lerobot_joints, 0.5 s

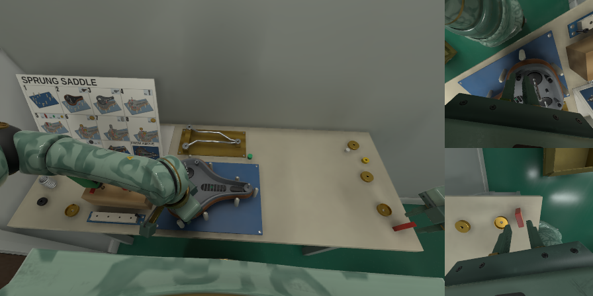R joints 85 93 -119 106 -118 61 -103, 282 -516 67, 0 0 -100, -97 -23 0, 32. L joints 66 37 -101 132 81 -100 89, 273 110 85, 5 -5 -100, 65 76 0, 16. Torso joints 378. Base. Camera 123 4 615, 56 4 -83, 6 -100 0
{"right_j1.pos": 85.4, "right_j2.pos": 93.4, "right_j3.pos": -119.3, "right_j4.pos": 106.3, "right_j5.pos": -118.4, "right_j6.pos": 61.2, "right_j7.pos": -103.3, "right_grip.pos": 29, "left_j1.pos": 65.8, "left_j2.pos": 36.9, "left_j3.pos": -101.2, "left_j4.pos": 131.5, "left_j5.pos": 80.7, "left_j6.pos": -99.9, "left_j7.pos": 88.8, "left_grip.pos": 14, "t1.pos": 378.2, "forward.pos": 0.0, "left.pos": 0.0, "turn_left.pos": 0.0}

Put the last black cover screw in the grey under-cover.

{"right_j1.pos": 85.4, "right_j2.pos": 93.4, "right_j3.pos": -119.2, "right_j4.pos": 106.5, "right_j5.pos": -118.6, "right_j6.pos": 61.4, "right_j7.pos": -103.1, "right_grip.pos": 29, "left_j1.pos": 74.5, "left_j2.pos": 41.4, "left_j3.pos": -98.3, "left_j4.pos": 141.0, "left_j5.pos": 90.0, "left_j6.pos": -104.4, "left_j7.pos": 105.2, "left_grip.pos": 18, "t1.pos": 378.2, "forward.pos": 0.3, "left.pos": 0.2, "turn_left.pos": 0.0}
